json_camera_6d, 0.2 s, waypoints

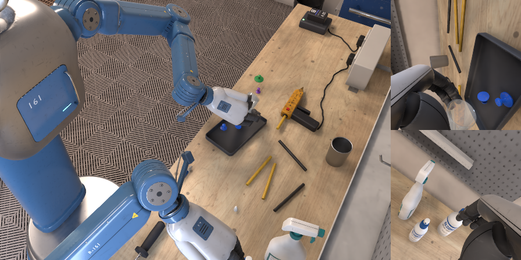R 36 294 911, -1 62 79, 85 41 -32, 136, tips 21 -15 175, 30 148 177, 6 149 178, -18 150 173, -40 147 146. L 177 -77 1421, 48 -13 87, -77 -54 34, 57, tips 22 -25 177, 33 -104 178, 9 -104 178, -14 -60 79, -31 -60 72. Camera 1149, 0 -62 -79
{"right": {"position": [0.036, 0.294, 0.911], "rotation": [0.523, -0.668, 0.529, 0.852, 0.414, -0.320], "gripper": 0.136, "thumb": [0.021, -0.015, 0.175], "index": [0.030, 0.148, 0.177], "middle": [0.006, 0.149, 0.178], "ring": [-0.018, 0.150, 0.173], "little": [-0.040, 0.147, 0.146]}, "left": {"position": [0.177, -0.077, 1.421], "rotation": [-0.427, 0.829, 0.361, -0.767, -0.543, 0.341], "gripper": 0.057, "thumb": [0.022, -0.025, 0.177], "index": [0.033, -0.104, 0.178], "middle": [0.009, -0.104, 0.178], "ring": [-0.014, -0.060, 0.079], "little": [-0.031, -0.060, 0.072]}}

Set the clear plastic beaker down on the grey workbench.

{"right": {"position": [0.036, 0.295, 0.911], "rotation": [0.523, -0.668, 0.529, 0.852, 0.413, -0.320], "gripper": 0.136, "thumb": [0.021, -0.015, 0.175], "index": [0.030, 0.148, 0.177], "middle": [0.006, 0.149, 0.178], "ring": [-0.018, 0.150, 0.173], "little": [-0.040, 0.147, 0.146]}, "left": {"position": [0.157, -0.058, 1.381], "rotation": [-0.513, 0.854, -0.087, -0.811, -0.448, 0.376], "gripper": 0.042, "thumb": [0.022, -0.035, 0.176], "index": [0.033, -0.099, 0.177], "middle": [0.008, -0.098, 0.177], "ring": [-0.014, -0.060, 0.079], "little": [-0.030, -0.059, 0.073]}}
